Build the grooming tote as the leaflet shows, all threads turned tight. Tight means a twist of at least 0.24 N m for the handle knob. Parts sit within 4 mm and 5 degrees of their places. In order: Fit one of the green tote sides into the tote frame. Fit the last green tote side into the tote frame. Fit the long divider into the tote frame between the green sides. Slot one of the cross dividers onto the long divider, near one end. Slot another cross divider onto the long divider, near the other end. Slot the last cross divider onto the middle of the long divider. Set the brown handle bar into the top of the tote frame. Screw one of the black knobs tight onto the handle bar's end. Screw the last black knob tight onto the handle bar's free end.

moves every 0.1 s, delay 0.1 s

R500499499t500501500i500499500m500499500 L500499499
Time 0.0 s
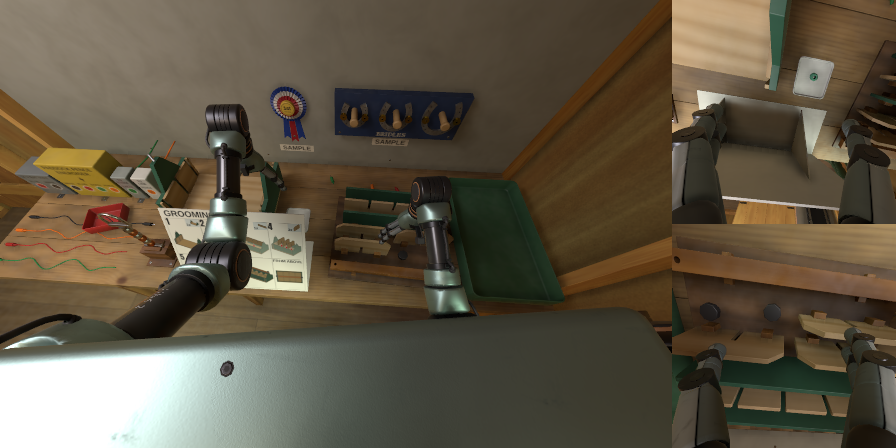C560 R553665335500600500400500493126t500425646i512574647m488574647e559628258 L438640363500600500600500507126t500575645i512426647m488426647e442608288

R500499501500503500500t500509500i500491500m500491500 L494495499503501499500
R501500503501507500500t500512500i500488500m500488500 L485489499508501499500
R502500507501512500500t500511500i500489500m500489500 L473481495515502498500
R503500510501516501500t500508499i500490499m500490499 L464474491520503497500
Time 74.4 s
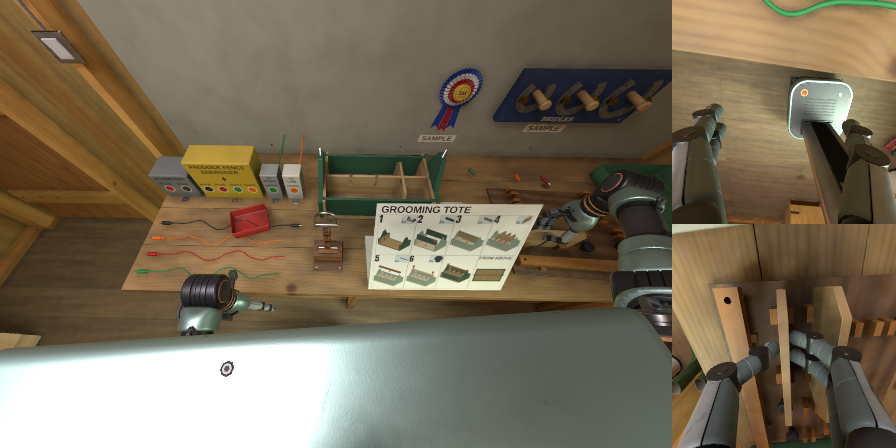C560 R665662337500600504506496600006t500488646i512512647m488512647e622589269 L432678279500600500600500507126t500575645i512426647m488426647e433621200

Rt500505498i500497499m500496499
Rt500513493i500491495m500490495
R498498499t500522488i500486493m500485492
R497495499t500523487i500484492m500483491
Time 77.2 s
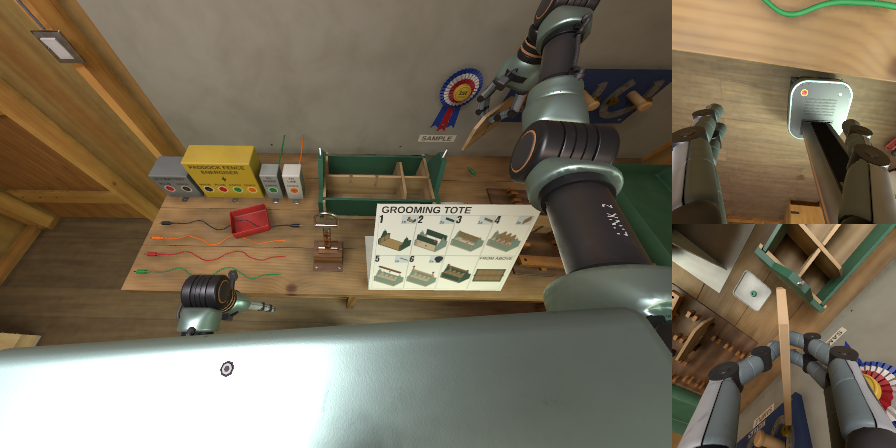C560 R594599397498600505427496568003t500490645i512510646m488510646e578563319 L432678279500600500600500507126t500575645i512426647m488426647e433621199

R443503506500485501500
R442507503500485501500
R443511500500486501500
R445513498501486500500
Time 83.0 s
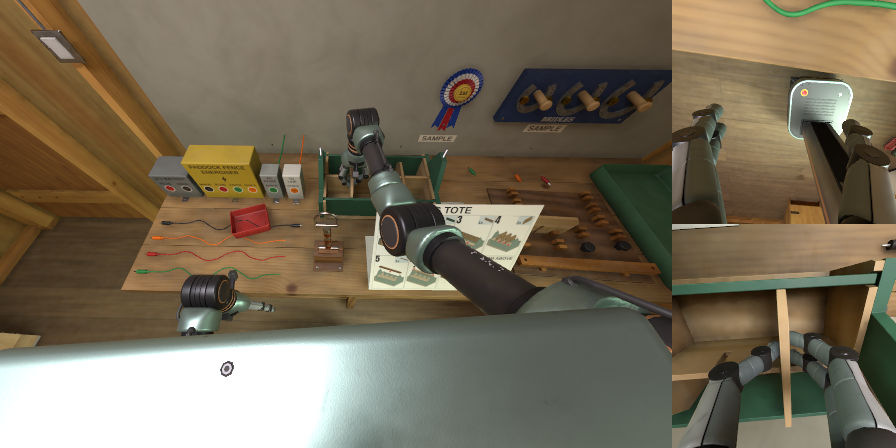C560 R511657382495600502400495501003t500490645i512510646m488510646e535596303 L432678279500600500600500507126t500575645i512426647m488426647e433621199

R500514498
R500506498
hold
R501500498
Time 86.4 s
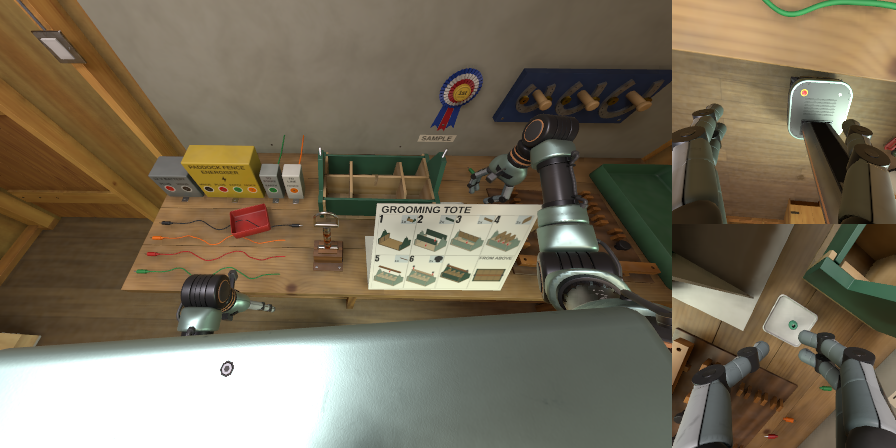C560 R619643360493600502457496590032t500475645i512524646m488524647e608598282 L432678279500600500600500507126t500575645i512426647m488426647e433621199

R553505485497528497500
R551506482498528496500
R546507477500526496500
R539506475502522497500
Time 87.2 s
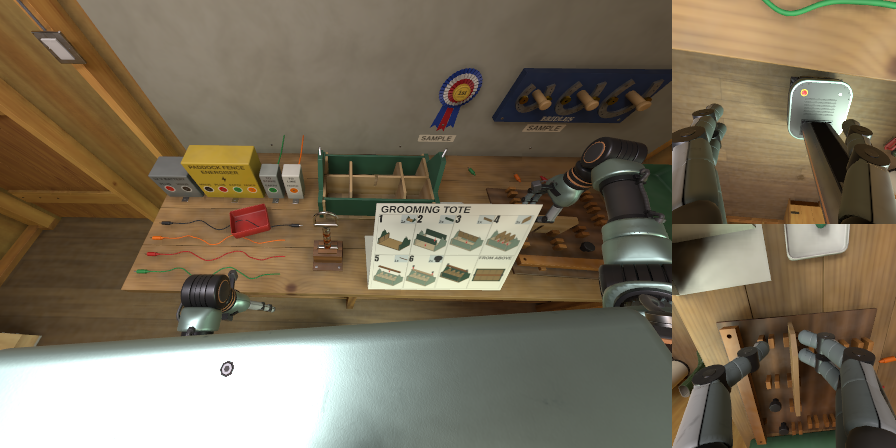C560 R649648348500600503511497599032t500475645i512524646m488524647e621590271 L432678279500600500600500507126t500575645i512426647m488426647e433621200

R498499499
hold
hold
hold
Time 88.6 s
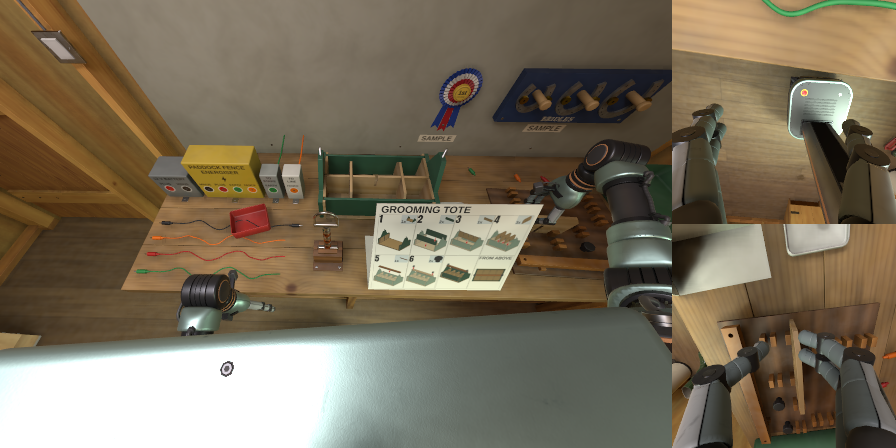C560 R650648347501600503512497599032t500475645i512524646m488524647e623590270 L433679279500600500600500507126t500575645i512426647m488426647e435621199

B485457516
B484452517
B485455516
B489467513
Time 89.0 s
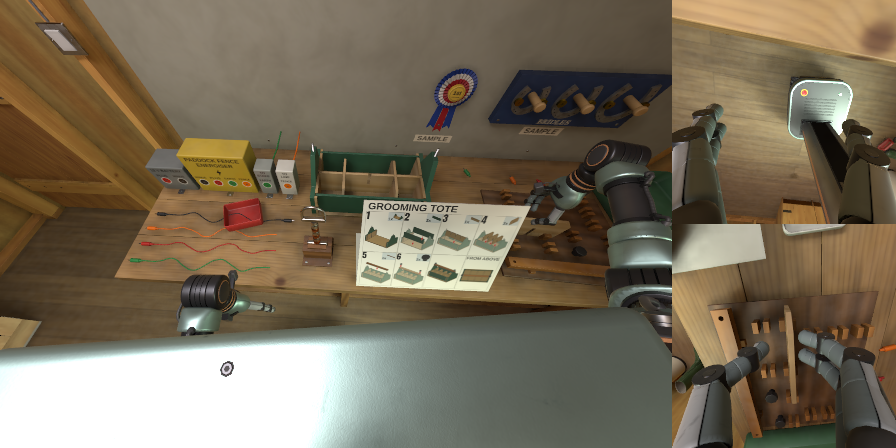C560 R649649347500600503512497599032t500475645i512524646m488524647e620590271 L431678279499600500600501507126t500575645i512426647m488426647e432621200

B495486506
hold
hold
hold
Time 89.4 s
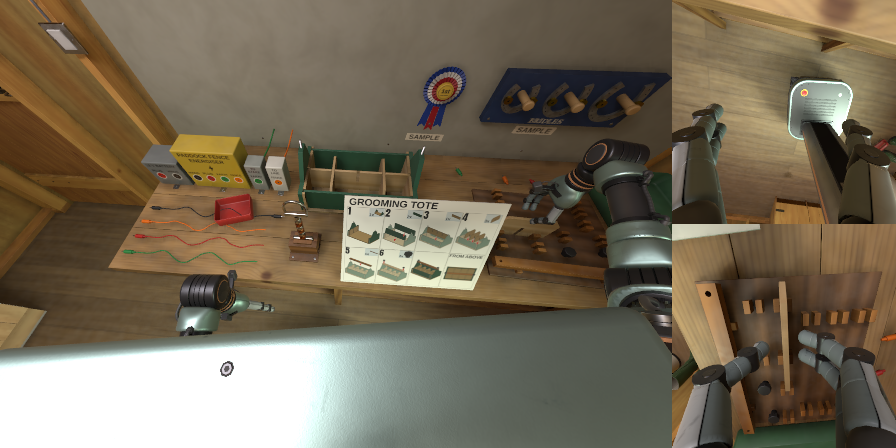C560 R648648347500600503512497599032t500475645i512524646m488524647e620590271 L430678279499600500600501507126t500575645i512426647m488426647e430621200

hold
hold
hold
hold
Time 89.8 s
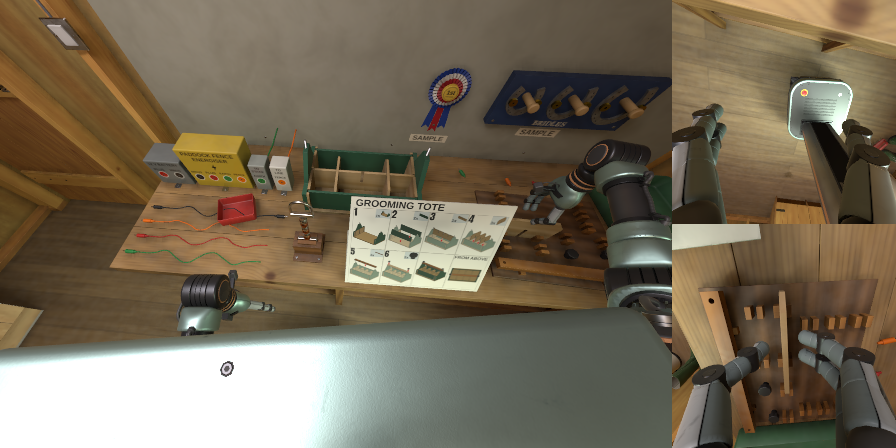C560 R649649347500600503512497599032t500475645i512524646m488524647e620590271 L431678279499600500600501507126t500575645i512426647m488426647e432621200

hold
hold
hold
R501505499t500505500i500496500m500495500
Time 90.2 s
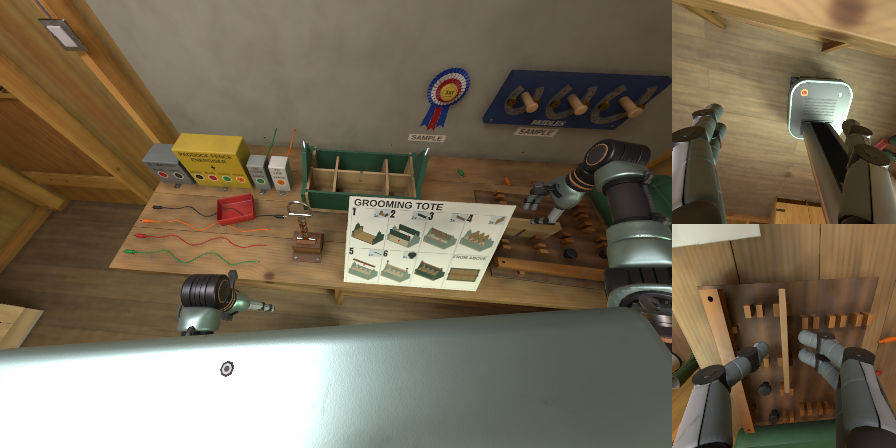C560 R649648347501600503512497599032t500475645i512524646m488524647e621590271 L432678279500600500600500507126t500575645i512426647m488426647e433621200

R501511499
R500515500t500505500i500496500m500495500
R499515500t500505500i500496500m500495500
R499516500t500505500i500496500m500495500
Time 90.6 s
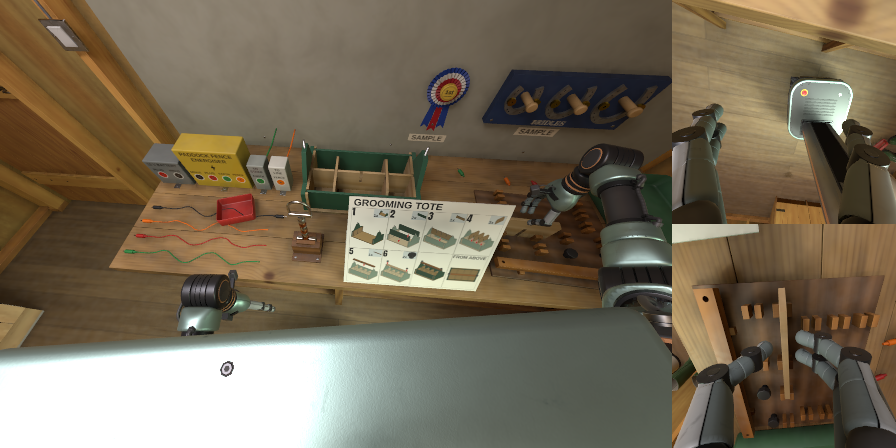C560 R649654348500600503512497599021t500481645i512519646m488519647e619592272 L432678279500600500600500507126t500575645i512426647m488426647e433621200

R499516499t500505500i500496500m500495500
R499514499t500505500i500496500m500495500
R499512499t500505500i500496500m500495500
R499507499t500505500i500496500m500495500
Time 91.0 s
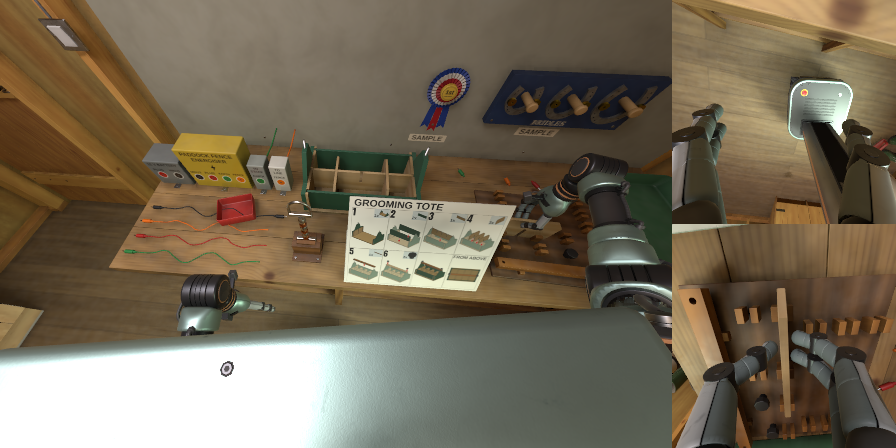C560 R649661348500600503512497599010t500487645i512515646m488513647e616595274 L432678279500600500600500507126t500575645i512426647m488426647e433621200

Rt500505500i500496500m500495500
Rt500499500i500496500m500499500
Ri500496500m500500499
Rt500506498i500497499m500494498
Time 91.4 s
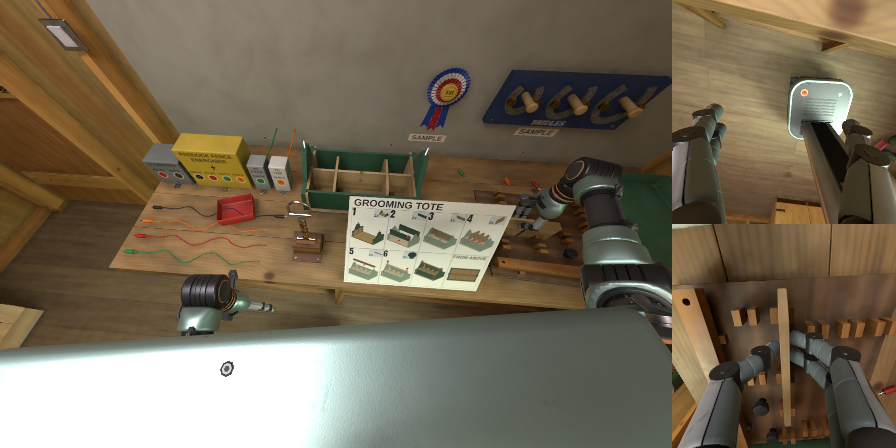C560 R649661348500600503512497599007t500487646i512511647m488512647e616595274 L432678279500600500600500507126t500575645i512426647m488426647e433621200

R499497499t500517493i500492496m500488495
R499494499t500524488i500487493m500483492
R499485499t500524487i500484492m500481491
R499475499t500522488
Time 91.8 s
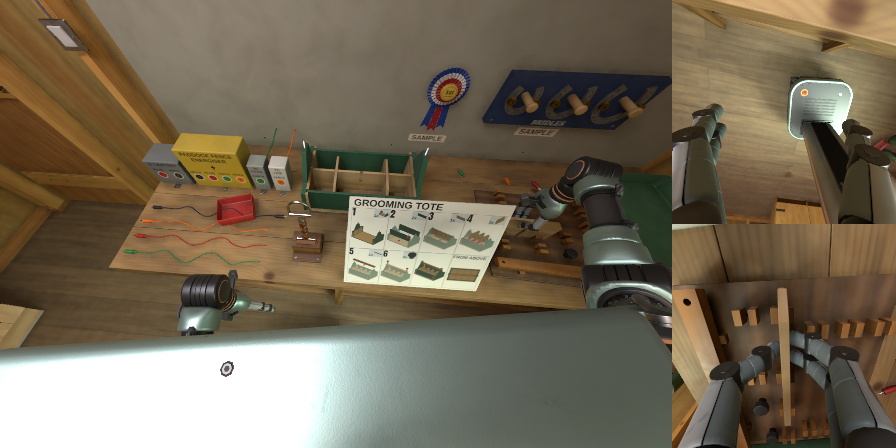C560 R649659348500600503512497599003t500491645i512511646m488511647e617594273 L432678279500600500600500507126t500575645i512426647m488426647e433621199

R499461499
R498450500
R496445505500498500500
R492447513500496500500
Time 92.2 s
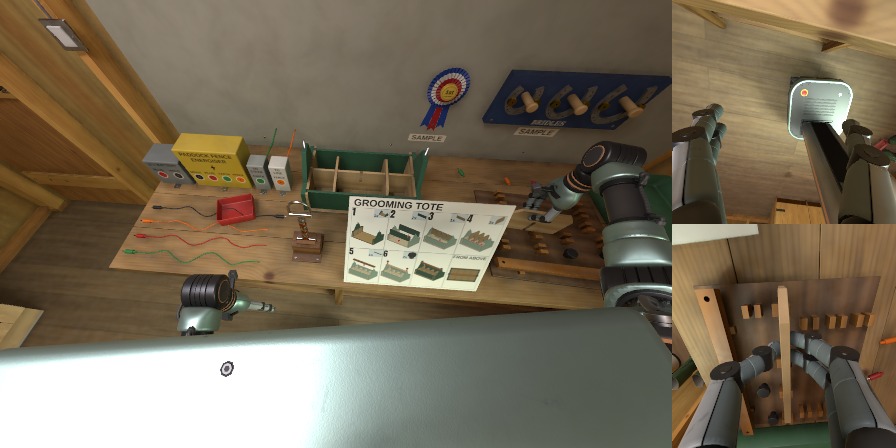C560 R649642349501600503511497599003t500491645i512511646m488510647e622588272 L432678279500600500600500507126t500575645i512426647m488426647e433621200

R485455526500492501500
R478464537500489501500
R473471541500487501500
R470472541500486500500
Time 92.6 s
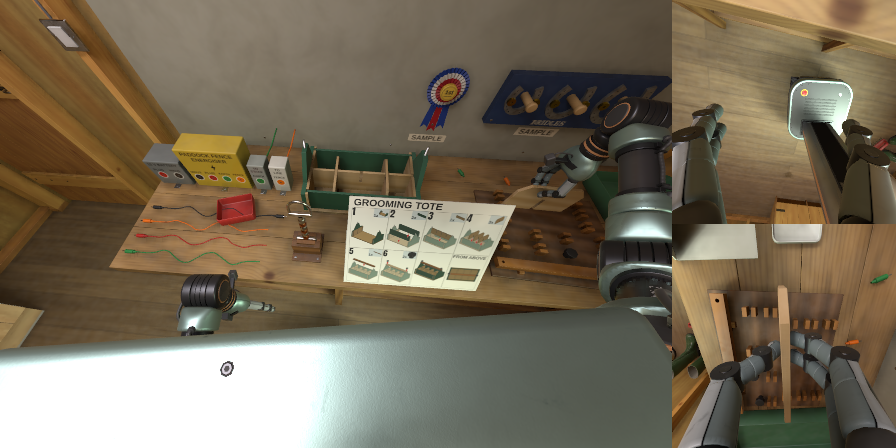C560 R642627360499600503499497600003t500491645i512511646m488510647e613585288 L432678279500600500600500507126t500575645i512426647m488426647e433621200

R468472538501486500500
R466470536501486500500
R464470534502486500500
R461470533502485500500
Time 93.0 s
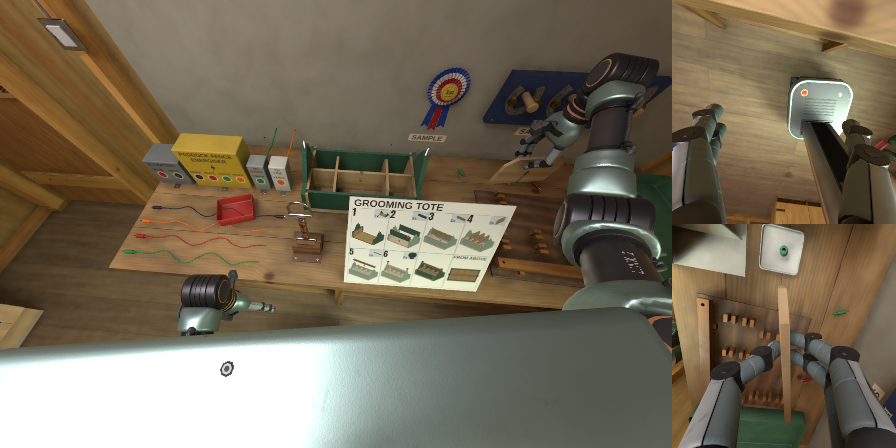C560 R630616376497600504479496598003t500491645i512511646m488510647e601578304 L432678279500600500600500507126t500575645i512426647m488426647e433621199

R459472531501485500500
R457473529501485500500
R454474527502485500500
R452476524502485500500
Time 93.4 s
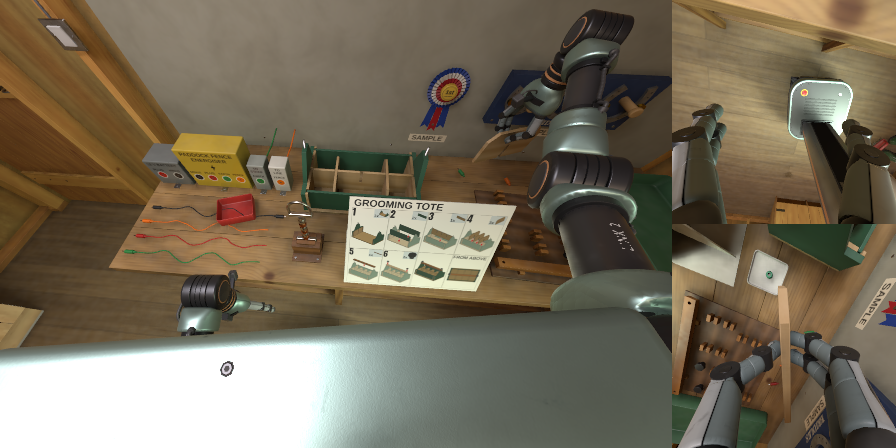C560 R613606388496600504459494591003t500491645i512511646m488510647e589568314 L432678279500600500600500507126t500575645i512426647m488426647e433621199

R450479521502485500500
R448482519502485499500
R447488515501485499500
R444492512501484499500
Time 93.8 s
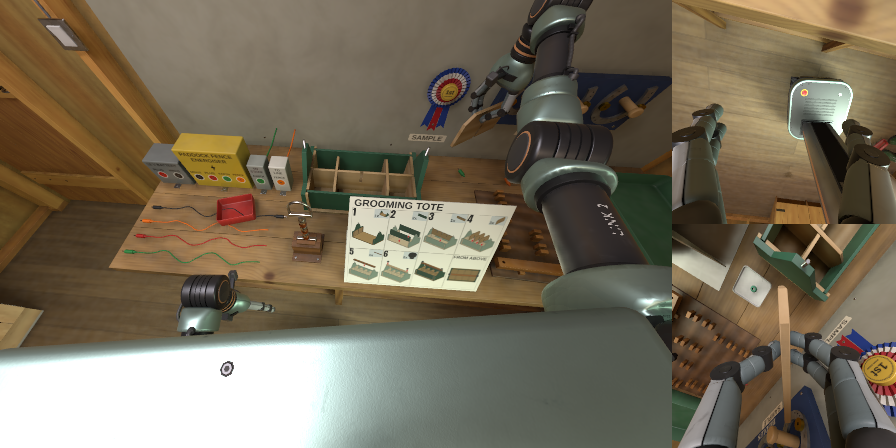C560 R589597398495600506438493578003t500491645i512511646m488510647e577562320 L432678279500600500600500507126t500575645i512426647m488426647e433621199

R444499508501484499500
R443504505501484499500
R444511500500484499500m500480490
R445516497500483499500
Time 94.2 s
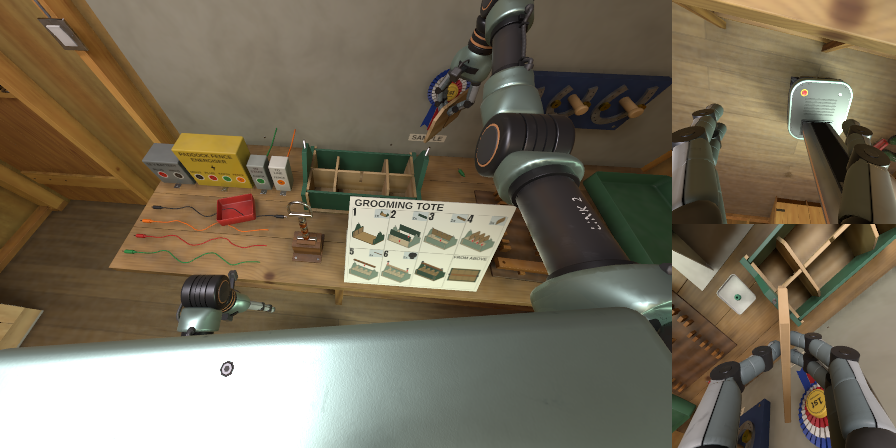C560 R569599401496600505424493564003t500491645i512511646m488510647e564564321 L432678279500600500600500507126t500575645i512426647m488426647e433621199

R448521494500484499500
R449524491500484499500
R451528488499483499500
R454529486499483500500
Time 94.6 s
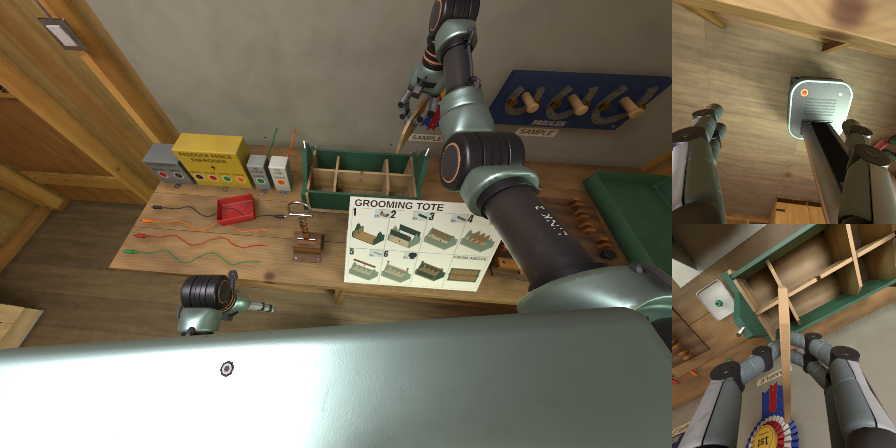C560 R548608398496600504411495545003t500491645i512511646m488510646e553573319 L432678279500600500600500507126t500575645i512426647m488426647e433621199

R455531484498483500500
R458531484498483499500
R460531483499483499500
R464528483499485499500
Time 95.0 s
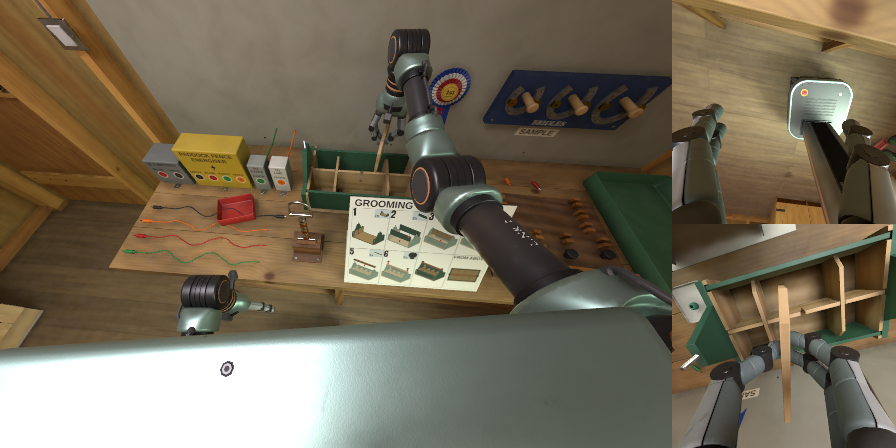C560 R529622392497600500402497521003t500491645i512511646m488510646e542582315 L432678279500600500600500507126t500575645i512426647m488426647e433621199

R476522487499490500500
R487517492499494500500
R497510496
R499505498500499500500
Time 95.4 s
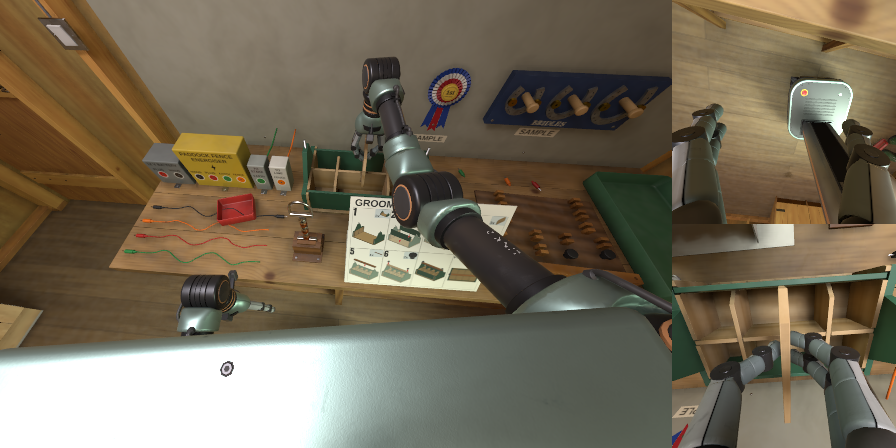C560 R520631388498600498400498508003t500491645i512511646m488510646e539585312 L432678279500600500600500507126t500575645i512426647m488426647e434621199

hold
hold
hold
hold
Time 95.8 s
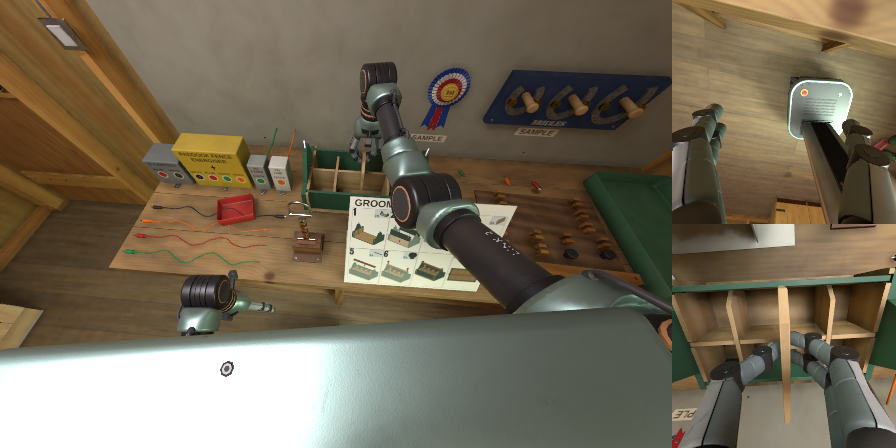C560 R520632388498600498400498508003t500491645i512511646m488510646e538585312 L432678279500600500600500507126t500575645i512426647m488426647e434621199

hold
R502499498
R503499498
hold
R501498499
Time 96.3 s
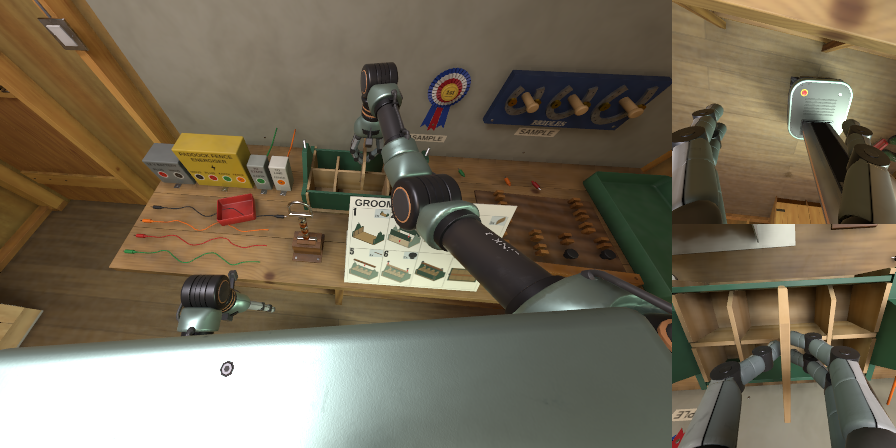C560 R520632388498600498400498508003t500491645i512511646m488510646e539586312 L432678279500600500600500507126t500575645i512426647m488426647e433621199

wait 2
R501501498501499501500
R501504498502498501500
R502507498
R501508499
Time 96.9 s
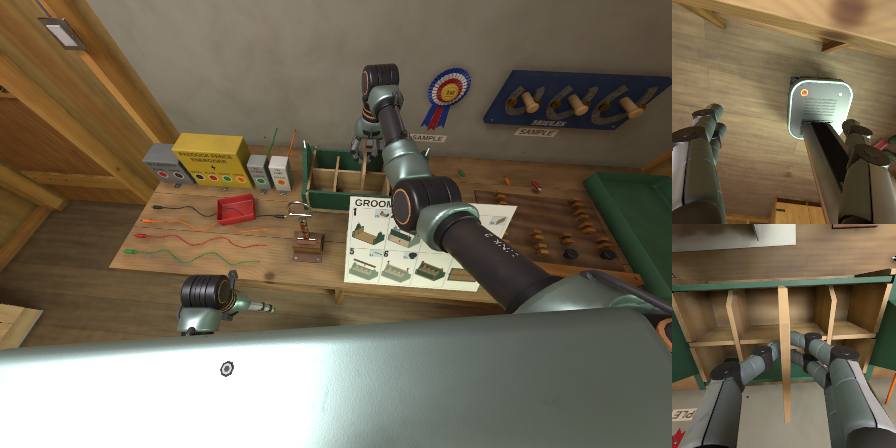C560 R521633388497600500400497506003t500491645i512511646m488510646e539587311 L432678279500600500600500507126t500575645i512426647m488426647e433621199

R501507500
R500505501
R500506498503500500500
R500507495506500500500
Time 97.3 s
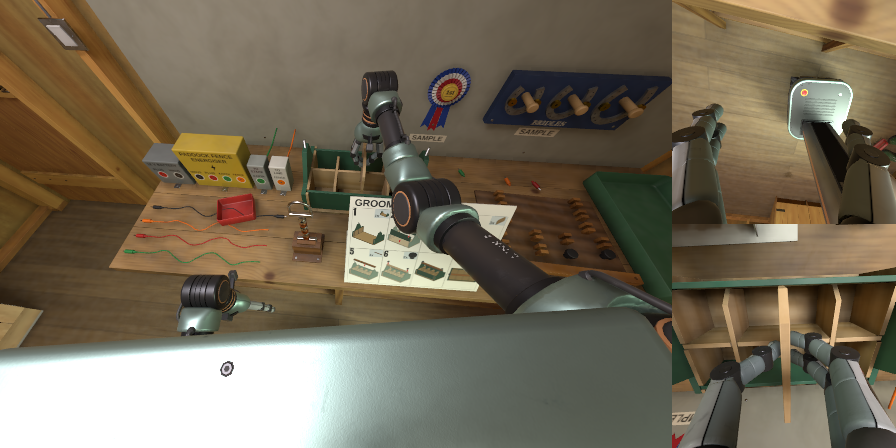C560 R521636388497600500400497506003t500491645i512511646m488510646e539588310 L432678279500600500600500507126t500575645i512426647m488426647e433621199

R500506493
hold
hold
hold
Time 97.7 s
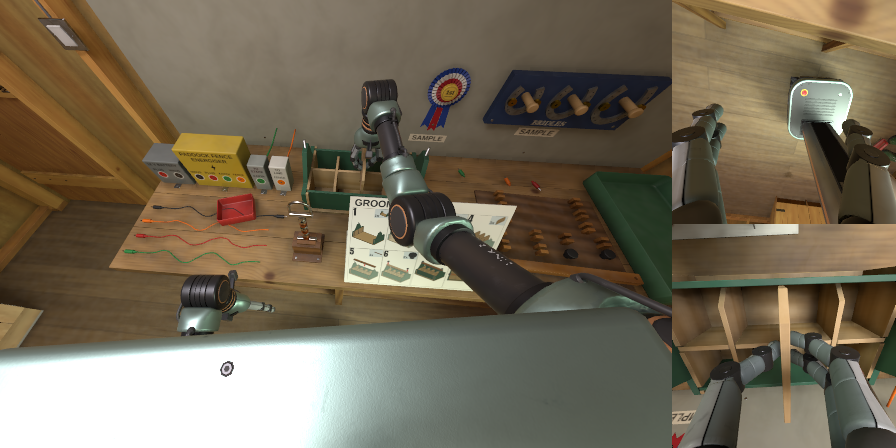C560 R521638387497600505400496506003t500491645i512511646m488510646e538593307 L432678279500600500600500507126t500575645i512426647m488426647e433621199

hold
R501509499t500521489i500485494m500479490
R501519498
R501529498
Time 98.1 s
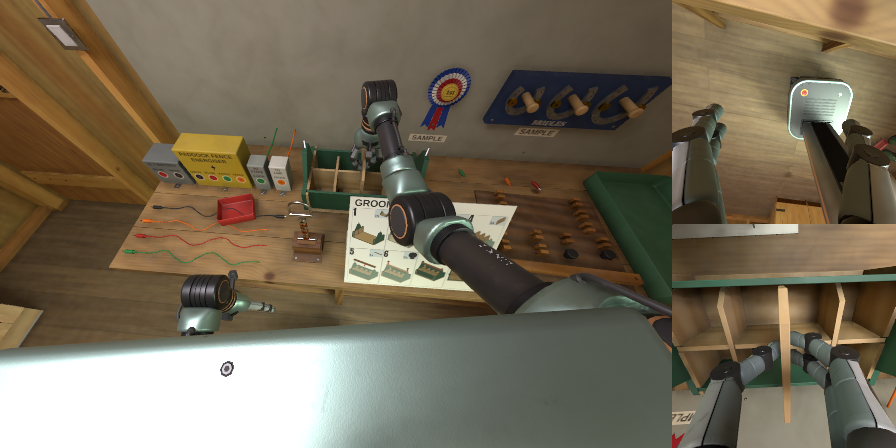C560 R521641387497600505400497506003t500490645i512511646m488510646e539594307 L432678279500600500600500507126t500575645i512426647m488426647e434621199

R500533499
R501534499
R501532499
R501524498
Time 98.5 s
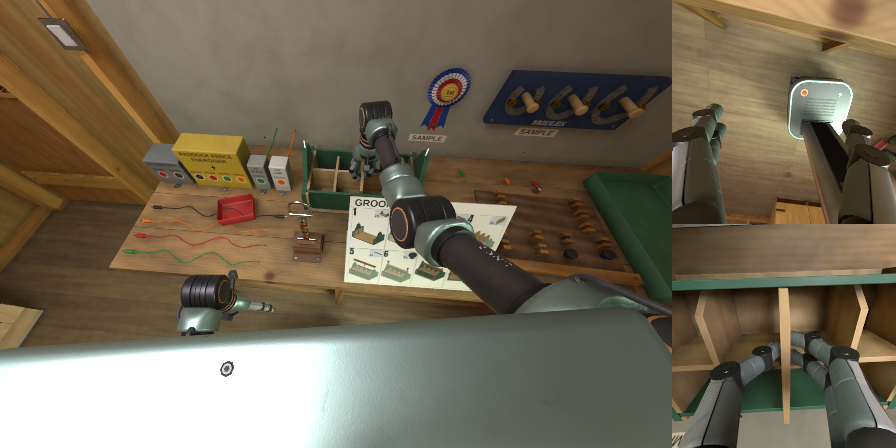C560 R521657387497600504400497506003t500490645i512511646m488510646e540594306 L432678279500600500600500507126t500575645i512426647m488426647e434621199

R501515498
hold
R500501499
hold
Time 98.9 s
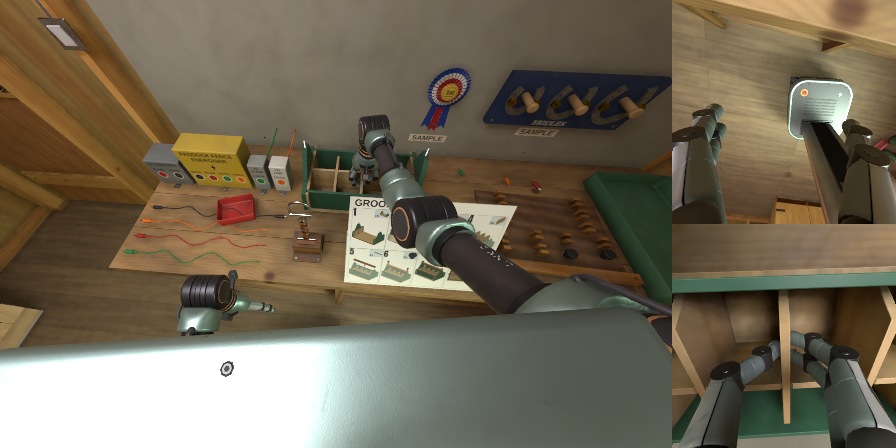C560 R521661387497600505400496506003t500490645i512511646m488510646e540594307 L432678279500600500600500507126t500575645i512426647m488426647e433621199

hold
R501499499t500516492i500488495m500484492
R501498499t500506498i500496499m500494498
R501497499t500499500i500501500m500501500
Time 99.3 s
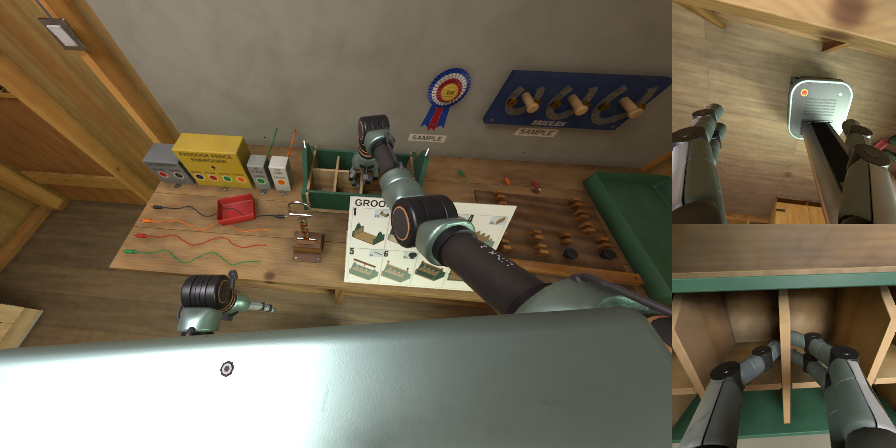C560 R521661387497600505400496506004t500490646i512511646m488511647e540594307 L432678279500600500600500507126t500575645i512426647m488426647e433621199

R500494499500500500500t500498500i500502500m500502500
R500486499t500497500i500503500m500503500
R501476498t500497500i500504500m500504500
R508471494501502501500t500487500i500512500m500511500
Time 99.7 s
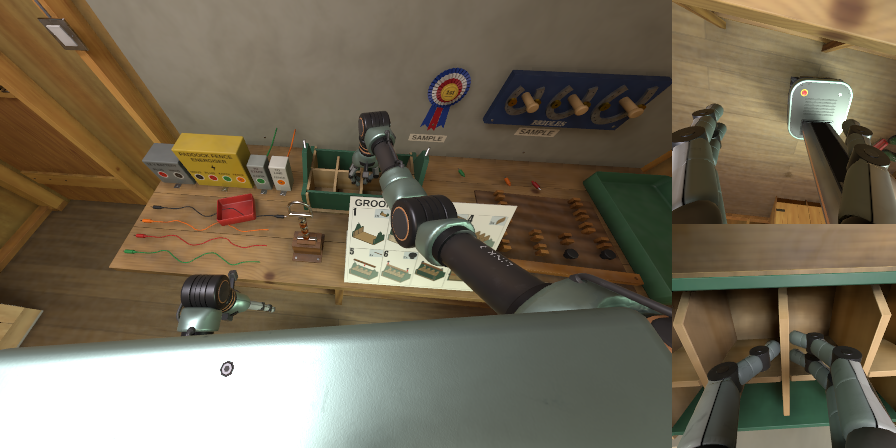C560 R521656387497600505400496506010t500487646i512514646m488514647e540595306 L432678279500600500600500507126t500575645i512426647m488426647e433621199

R516469489502506501500t500480500i500519500m500519500
R531475481502510503500t500480499i500519500m500520499
R541483476503514504500
R550489474502517504500i500506500m500507500
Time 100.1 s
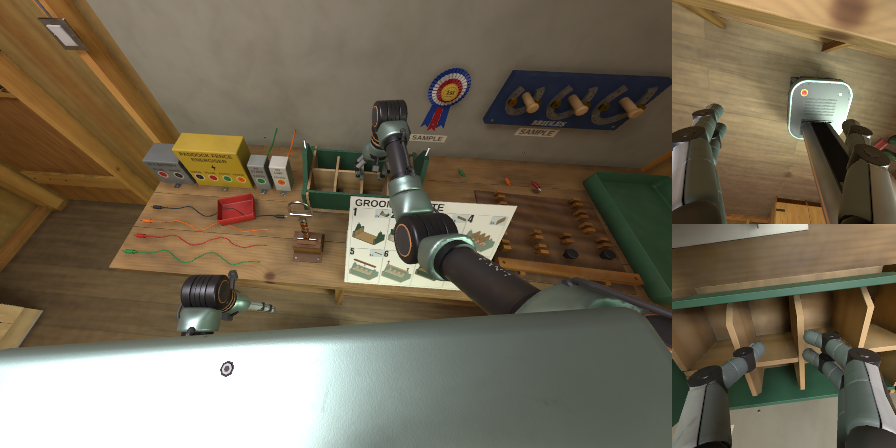C560 R534645380493599510403491521052t500465645i512534647m488534646e545605299 L432678279500600500600500507126t500575645i512426647m488426647e434621199

R552489475502518505500t500497500
R553489478501518505500
R553491479499518505500
R553492481498519505500
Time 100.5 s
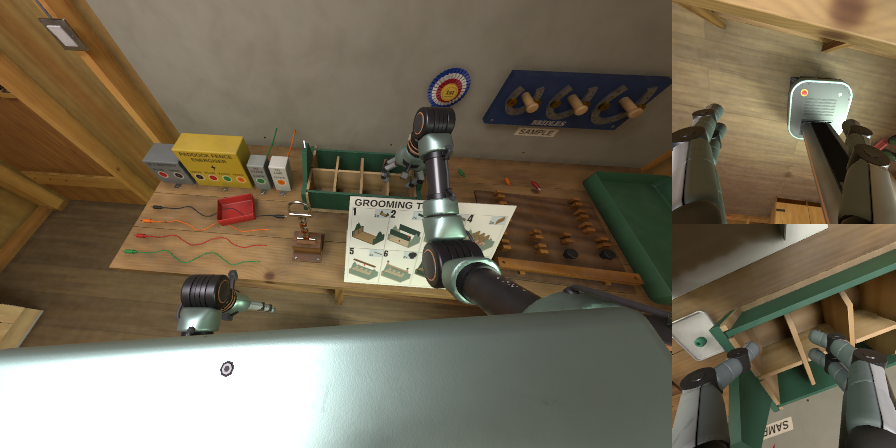C560 R556641371489599512413485546054t500463645i512535647m488536647e563613291 L432678279500600500600500507126t500575645i512426647m488426647e433621199

R554493482497519505500
R554494483497519505500
R555495484496520505500
R556495485495520505500
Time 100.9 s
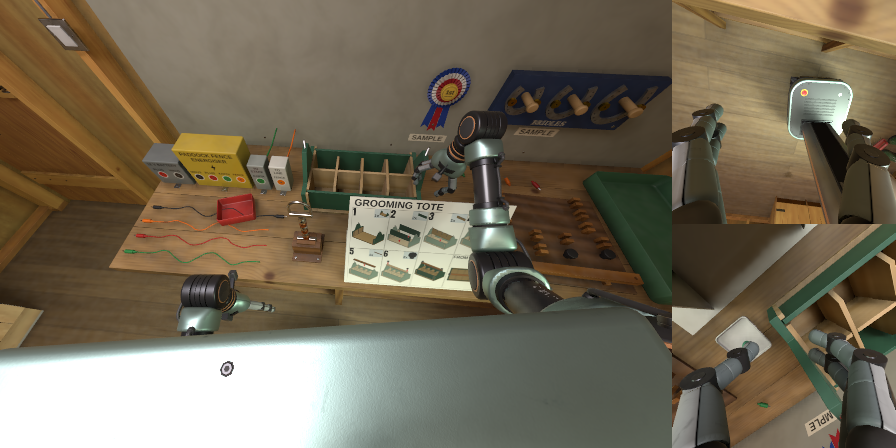C560 R578639365486598511430482569055t500463645i512535647m488536647e586611285 L432678279500600500600500507126t500575645i512426647m488426647e433621199

R556497485494519505500
R556499485494519504500
R555500485494519503500
R555501484494518503500
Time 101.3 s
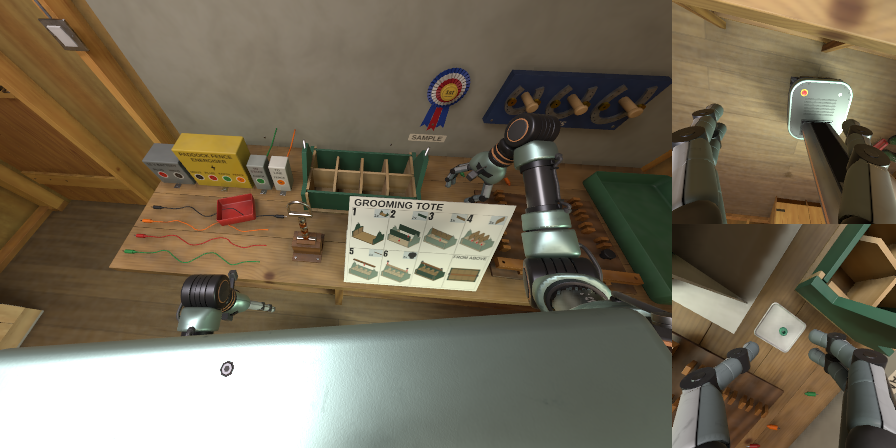C560 R598639360483598508449485585055t500463645i512535647m488536647e605603279 L432678279500600500600500507126t500575645i512426647m488426647e433621199

R555503482493517503500
R554505481493516502500
R551507479494515501500
R550509476495514500500
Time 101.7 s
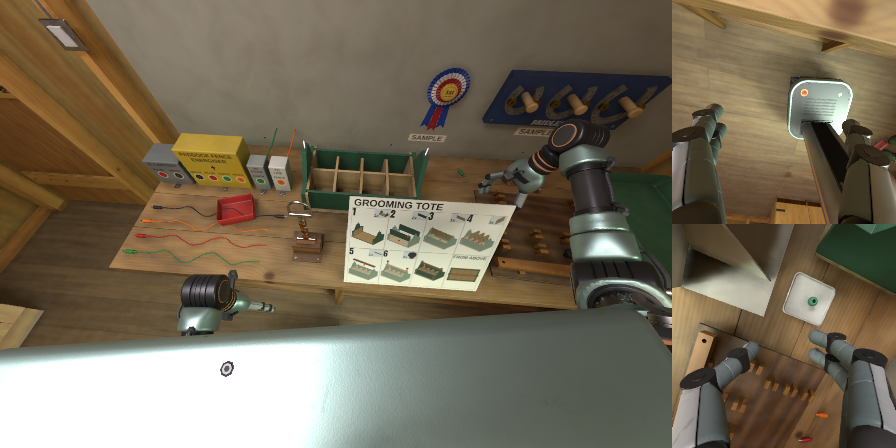C560 R623642352480598502473493596055t500463645i512535647m488536647e616595274 L432678279500600500600500507126t500575645i512426647m488426647e433621199

R549510473495513499500
R547511470496512499500
R545513467497512499500
R542515465498510499500
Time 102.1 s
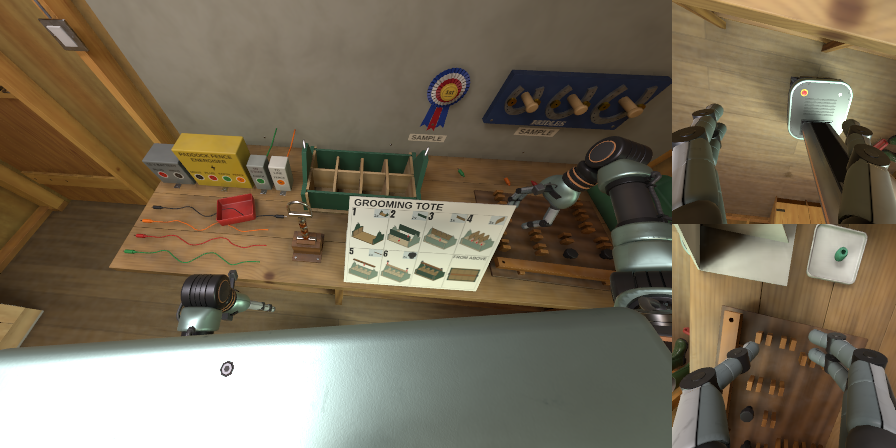C560 R641647342481598500488498599055t500463645i512535647m488536647e624588267 L432678279500600500600500507126t500575645i512426647m488426647e433621200

R541516463498510499500
R538517461499509499500
R536517459500508499500
R533517458501507499500
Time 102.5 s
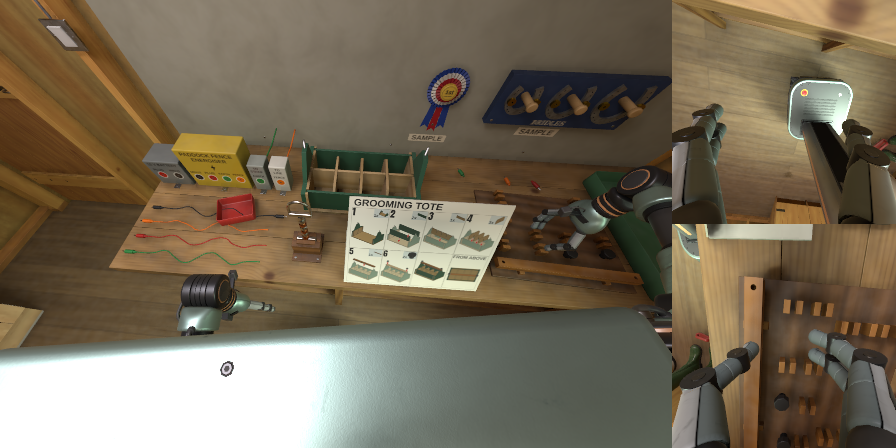C560 R659656324482598501503499600055t500463645i512535647m488536647e630581257 L432678279500600500600500507126t500575645i512426647m488426647e433621200

R532517458501507499500
R529517459501507499500
R526516462501507499500
R521512469501505500500
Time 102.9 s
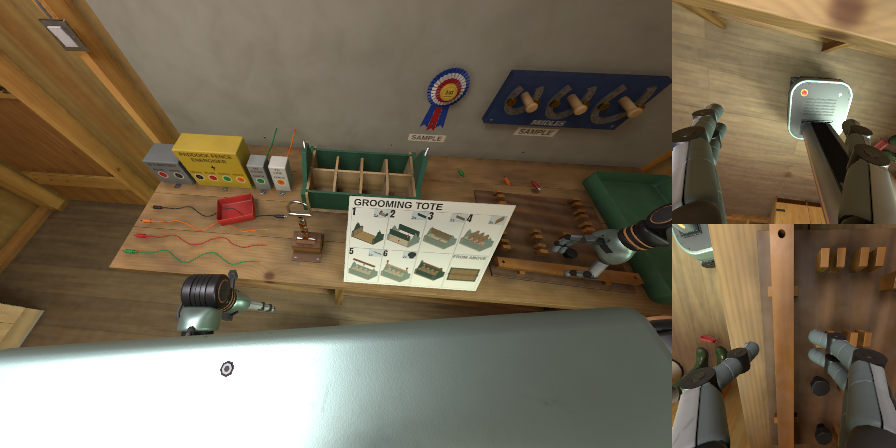C560 R670662310483599504512498599055t500463645i512535647m488536647e634574250 L432678279500600500600500507126t500575645i512426647m488426647e433621200

R513508479501503500500
R506504489
hold
hold
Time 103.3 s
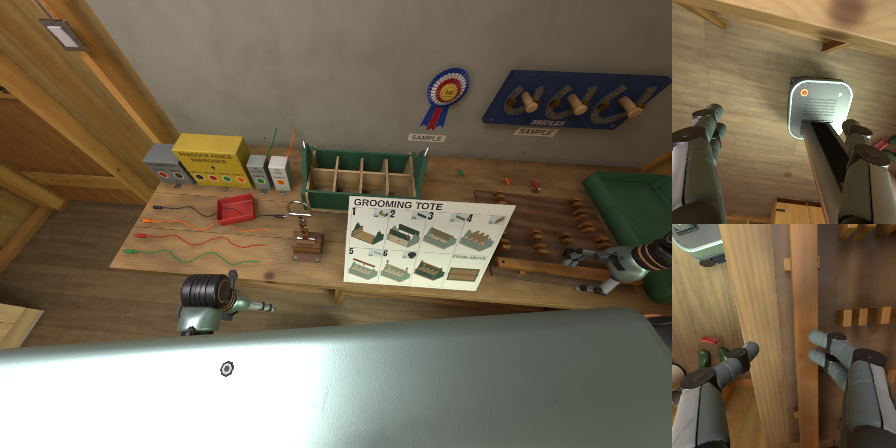C560 R674665305483598505515497599055t500463645i512535647m488536647e634574249 L432678279500600500600500507126t500575645i512426647m488426647e432621200

hold
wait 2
R497499499
hold
hold
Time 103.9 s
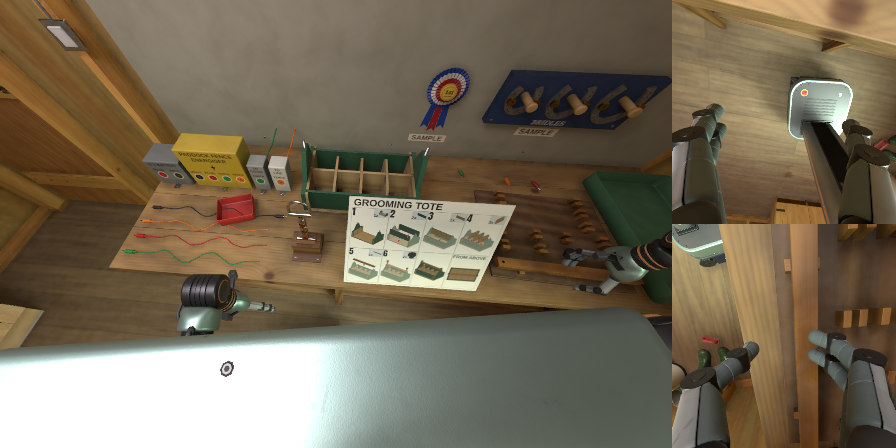C560 R674665305483598505514497599055t500463645i512535647m488536647e634574249 L432678279500600500600500507126t500575645i512426647m488426647e433621200

hold
B501496501
B504486504
R499499500 B507475507
B508471508
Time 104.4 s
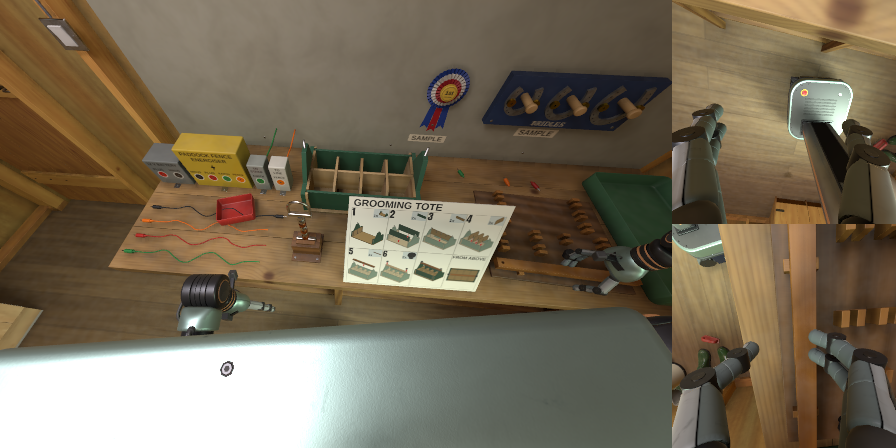C560 R675664305484599505514497599055t500463645i512535647m488536647e636574250 L433679280500600500600500507126t500575645i512426647m488426647e435621201

B506477506
R502501500
hold
hold
